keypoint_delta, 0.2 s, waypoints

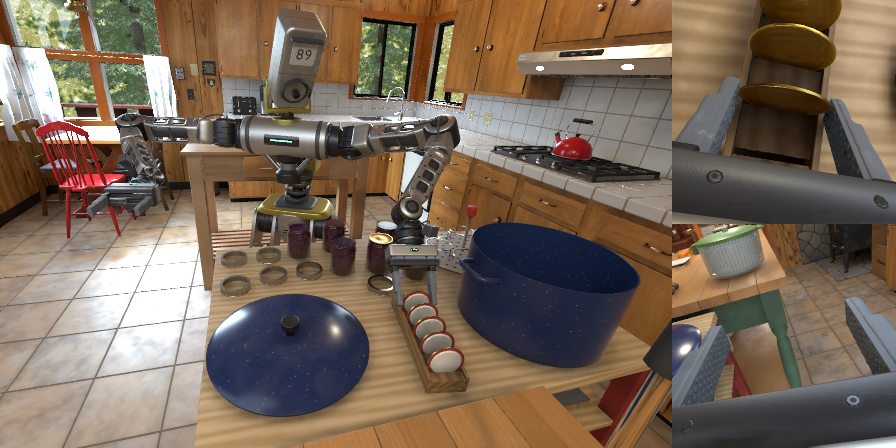R -492 303 705, 13 4 -99, -99 0 -13, 88. L 197 431 585, 6 71 -70, -100 0 -9, 64. Base. Camera 482, 2 41 91, 100 -5 0

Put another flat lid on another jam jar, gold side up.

R500500500 L501428501505500500493500499 B500500500
